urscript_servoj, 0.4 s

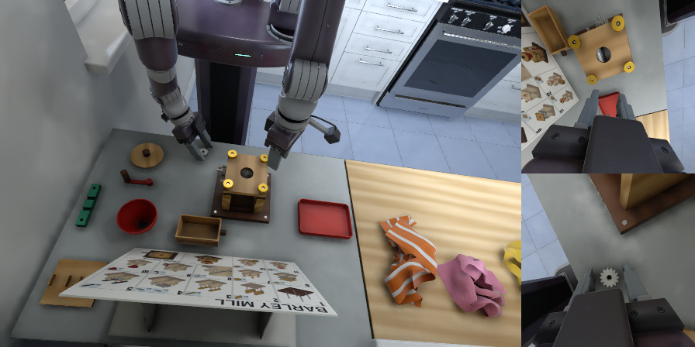R joints -20 56 46 105 -30 -51 -28, 271 -20 18, 16 47 -87, 95 -31 1, 51. L joints 0 20 30 101 0 29 -119, 422 186 225, 0 0 -100, -87 50 0, 34. Torso joints 783. Base. Camera 804 91 716, -56 9 -83, -5 99 15
servoj([-0.3517, 0.9768, 0.8059, 1.8380, -0.5185, -0.8956, -0.4927]) # right
rq_move(116) # right
servoj([-0.0076, 0.3516, 0.5284, 1.7579, -0.0007, 0.5026, -2.0844]) # left
rq_move(162) # left
set_torso([0.783])
set_base([0.000, 0.000, 0.0000])

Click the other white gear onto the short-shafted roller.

servoj([-0.3481, 0.9792, 0.8050, 1.8346, -0.5243, -0.8939, -0.4963]) # right
rq_move(254) # right
set_base([0.000, 0.000, -0.0002])
